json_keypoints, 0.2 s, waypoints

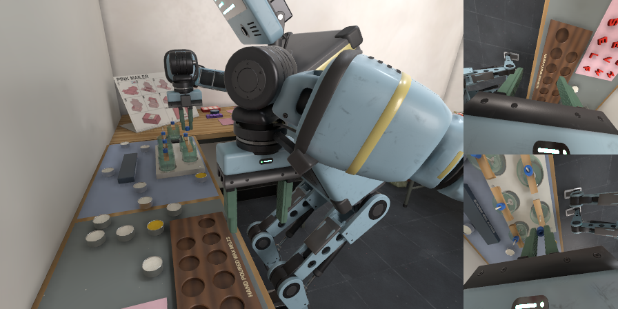R 381 -182 148, 0 0 -100, -100 1 0, 14. L 343 389 163, 0 0 -100, 100 -1 0, 70. Base. Camera 467 688 408, -25 -88 -40, -96 28 -2
{"right": {"points": [381.6, -182.2, 267.5, 398.2, -182.4, 147.5, 363.8, -182.2, 147.6]}, "left": {"points": [343.6, 389.4, 283.5, 388.3, 389.0, 163.4, 298.6, 389.7, 163.5]}, "base": [0.0, 0.0, 0.000]}

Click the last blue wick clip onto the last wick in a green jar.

{"right": {"points": [379.7, -190.6, 255.5, 392.4, -191.2, 135.4, 365.1, -191.1, 135.6]}, "left": {"points": [343.9, 389.6, 283.4, 388.6, 389.3, 163.3, 298.9, 389.9, 163.4]}, "base": [0.1, 0.0, 0.000]}
